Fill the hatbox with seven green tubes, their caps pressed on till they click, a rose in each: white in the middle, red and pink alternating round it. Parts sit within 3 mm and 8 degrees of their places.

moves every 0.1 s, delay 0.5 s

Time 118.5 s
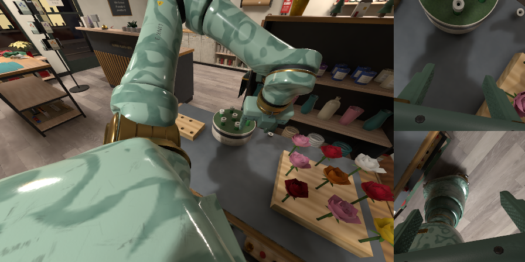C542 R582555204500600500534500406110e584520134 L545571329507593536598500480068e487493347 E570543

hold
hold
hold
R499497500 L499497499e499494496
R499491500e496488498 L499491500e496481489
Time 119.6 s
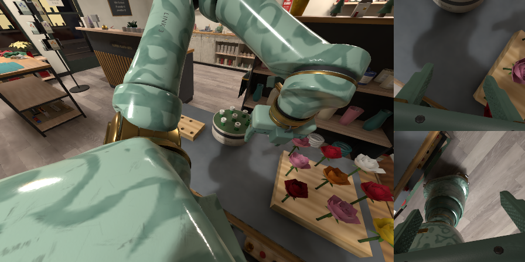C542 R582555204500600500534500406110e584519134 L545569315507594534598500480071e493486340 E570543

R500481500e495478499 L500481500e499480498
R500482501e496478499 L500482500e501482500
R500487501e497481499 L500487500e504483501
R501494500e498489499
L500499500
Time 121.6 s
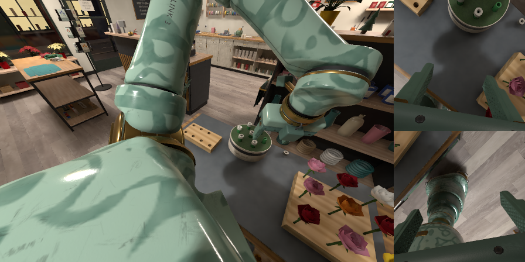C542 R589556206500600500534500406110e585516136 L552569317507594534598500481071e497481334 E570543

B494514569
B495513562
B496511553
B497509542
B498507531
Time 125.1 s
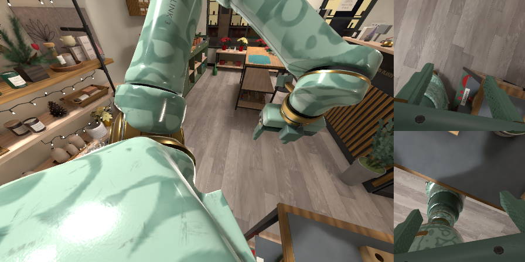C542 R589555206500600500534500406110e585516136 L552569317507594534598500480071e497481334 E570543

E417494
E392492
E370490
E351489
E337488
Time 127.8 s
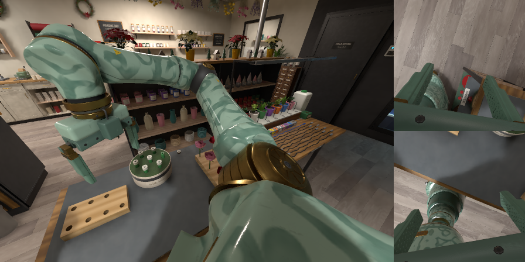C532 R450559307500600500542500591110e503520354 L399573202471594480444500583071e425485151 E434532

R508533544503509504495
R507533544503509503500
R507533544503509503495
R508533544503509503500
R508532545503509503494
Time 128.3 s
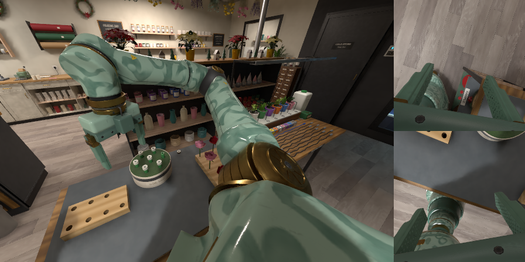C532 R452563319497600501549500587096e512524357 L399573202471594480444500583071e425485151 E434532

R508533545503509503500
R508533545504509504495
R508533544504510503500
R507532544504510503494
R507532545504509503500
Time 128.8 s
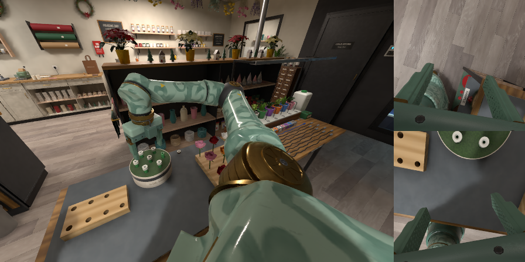C532 R456581342492599506563500578086e529535360 L399573202471594480444500583071e425485151 E434532

R508532545504509503495
R508532545504509503500
R507532545504509503495
R507532545504509503500
R507532544505509502494
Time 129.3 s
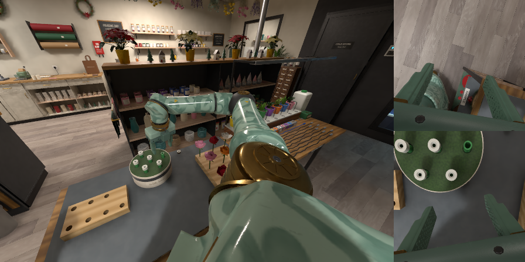C532 R460599366488598514576500565069e539542359 L399573202471594480444500583071e425485151 E434532

R507532544505509502500
R507532545504509503495
R507531544504509503500e479508502
R506529542505509502500
R504523534504507502500
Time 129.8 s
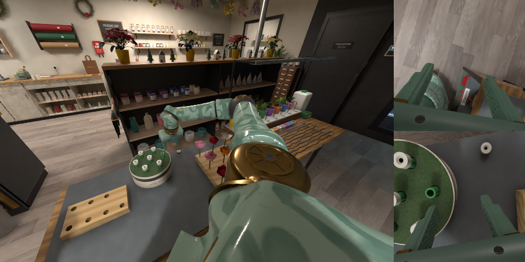C532 R464617391487597522585500552059e539546359 L399573202471594480444500583071e425485151 E434532

R503517523503505501500
R501508512
R499502504501501501497
hold
hold
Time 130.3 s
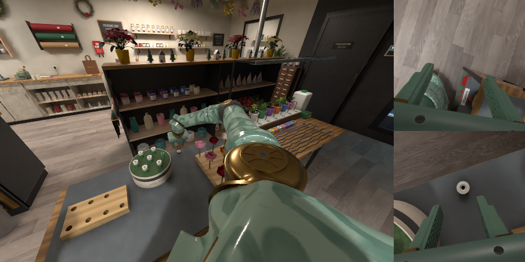C532 R469634414488594531593500537048e529551360 L399573202471594480444500583071e425485151 E434532

hold
hold
hold
R497511496
R494523494
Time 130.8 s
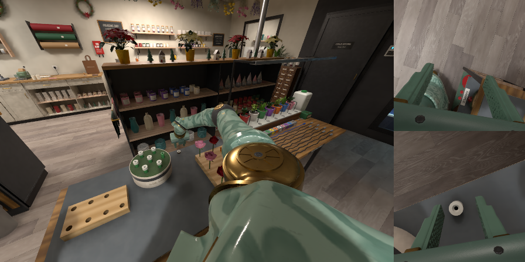C532 R470639421488594533595500532045e524554360 L399573202471594480444500583071e425485151 E434532

R495527495
R497524497
R500514498
hold
hold
R500499500500500500460
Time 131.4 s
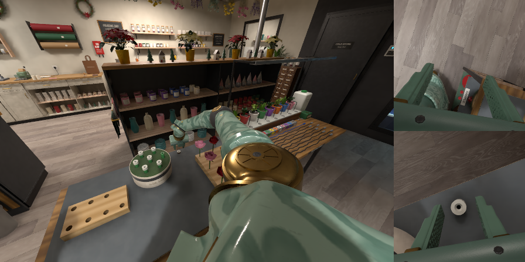C532 R468644420488594533595500533045e521556360 L399573202471594480444500583071e425485151 E434532

R500500500500500500460
R500500500500500500460
R500499500500500500490
R500497500500500500490
R500488499500500500490
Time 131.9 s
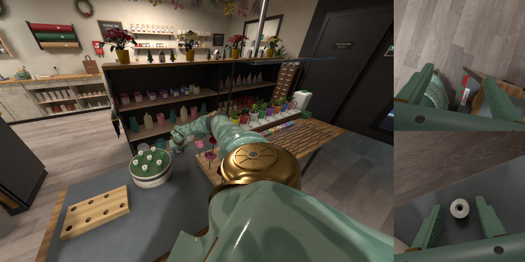C532 R468651419488594533595500532045e519560359 L399573202471594480444500583071e425485151 E434532

R500476498
R498464494
R495457488
R490458480
R485462472
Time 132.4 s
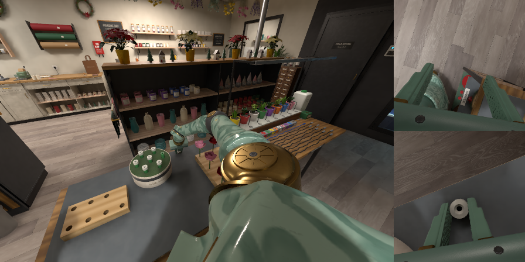C532 R468650419488594533595500532024e519560359 L399573202471594480444500583071e425485151 E434532

R481469465
R479474460
R479477459
R480479461
R484484469
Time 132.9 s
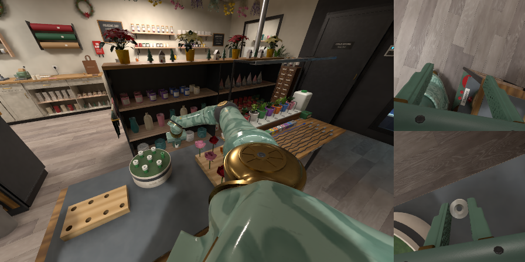C532 R465632414488593534595500533024e527550360 L399573202471594480444500583071e425485151 E434532

R488489478
R493494488
hold
hold
hold
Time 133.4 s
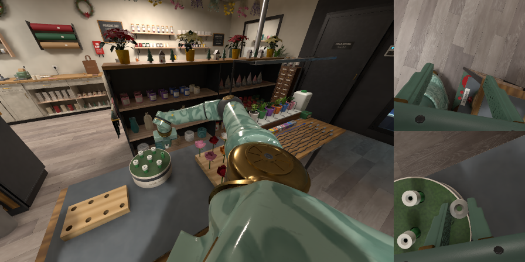C532 R455618394488593534595500533024e529546361 L399573202471594480444500583071e425485151 E434532

R499508499e497498500
R498517498
R497519498
R498518498
R499514499
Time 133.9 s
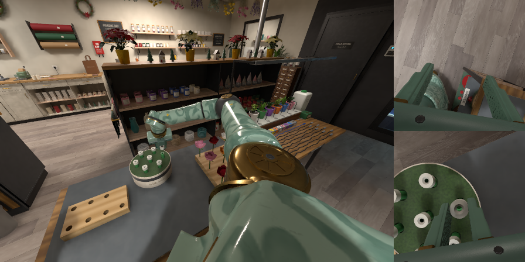C532 R451615388488593533595500533024e527545361 L399573202471594480444500583071e425485151 E434532

R501512499
R501511500
R501511500
R501511500
hold
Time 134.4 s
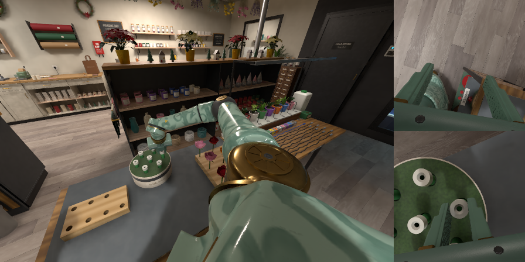C532 R450624387489594533595500533024e524546361 L399573202471594480444500583071e425485151 E434532

hold
R501504500
R501498500498500499518
R500497501
hold
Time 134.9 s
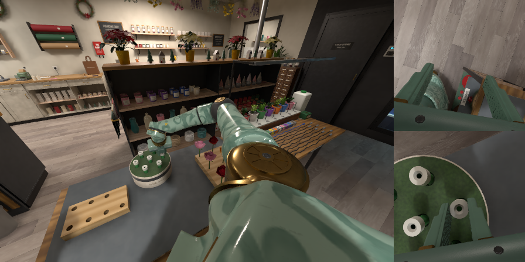C532 R450626388488593535595501533024e523548361 L398574202471594481444500583071e425485152 E434532

R501498499
R501497499
R501487500
R504477501500501500505
R519474503498507499500
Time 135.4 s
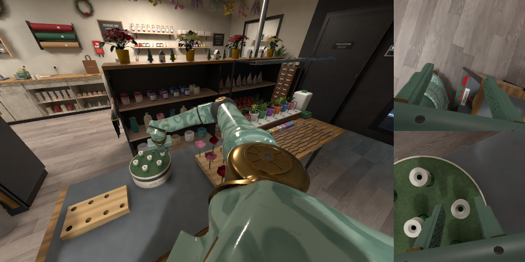C532 R450625387488594533595500533042e524547360 L399573202471594480444500583071e425485151 E434532

R535478507495513499510
R544485509494515499500
R548491511494517499506
R549493510493518499500
R548493510493518499506
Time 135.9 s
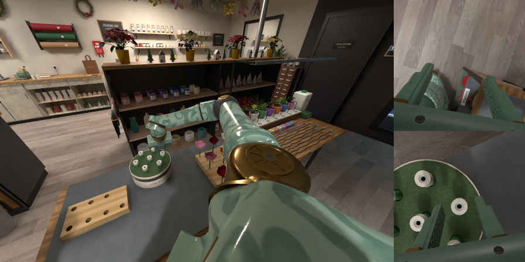C532 R451620387488594533595500532044e526546360 L399573202471594480444500583071e425485151 E434532

R548493510493517500500
R548493510493517500506
R547493510494517501500
R544493510494516501500e524505488
R536495507495513501500e518506490
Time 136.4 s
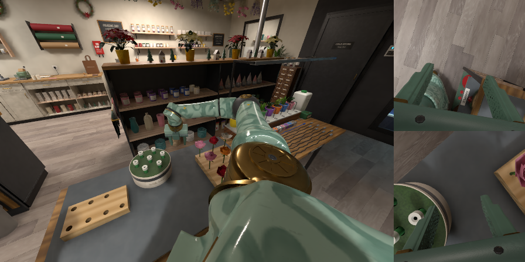C532 R476612393499597524600501501066e542544358 L398573202471594480444500583071e425485151 E434532

R525496505497510500500e512505493
R513498503498505500500
R504499501499502500503
hold
hold
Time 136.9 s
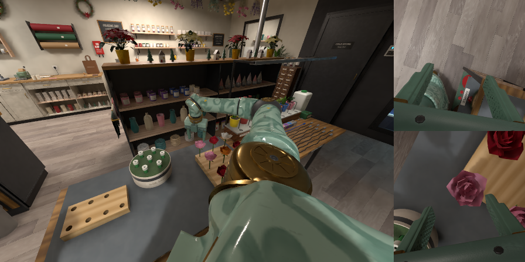C532 R501607398503599512596501470072e558545353 L399573202471594480444500583071e425485151 E434532

hold
hold
R497511499
R494522499
R495528500
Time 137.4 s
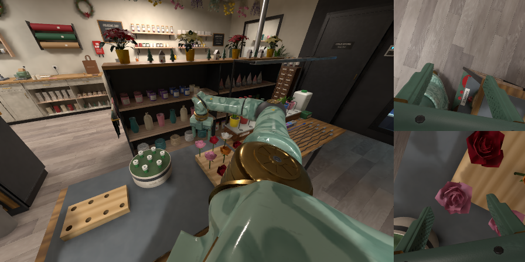C532 R505607399503600509593500464075e561547351 L399573202471594480444500583071e426485151 E434532

R497528501
R500526502501500500500
R500521502
R501512501
hold
hold
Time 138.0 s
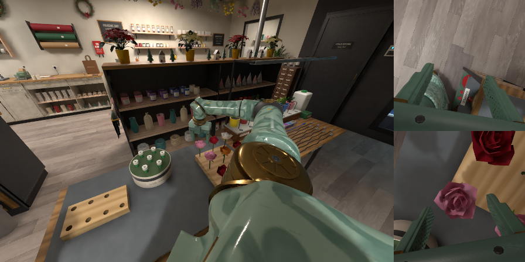C532 R504615399504600509593500464075e559547352 L399573202471594480444500583071e426485151 E434532

R500499499500500500497
hold
hold
R500499500500500500497
hold
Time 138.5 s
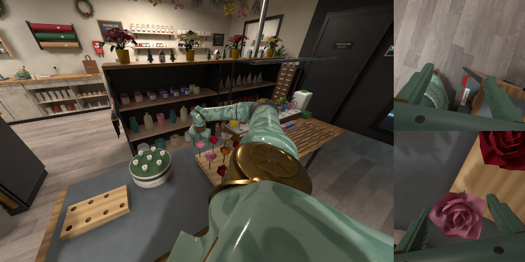C532 R504624400504599510593500464075e556547353 L399573202471594480444500583071e426485151 E434532

R500500500500500500497
hold
R500500500500500500497
hold
R500499499500500500497
